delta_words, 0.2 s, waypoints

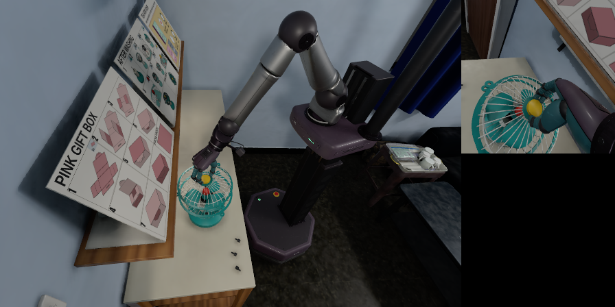R -47 705 527, -1 100 -1, -77 -2 -64, 35, tips 15 21 124, 24 71 125, 6 71 125, -10 42 56, -22 42 51. Base. Camera 957, 5 73 69, 100 -8 0

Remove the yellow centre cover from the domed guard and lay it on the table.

R left 8 up 3 away 38 cw 6 close 15t501509498i500497499m500497499r500500500l501499501 B500500500
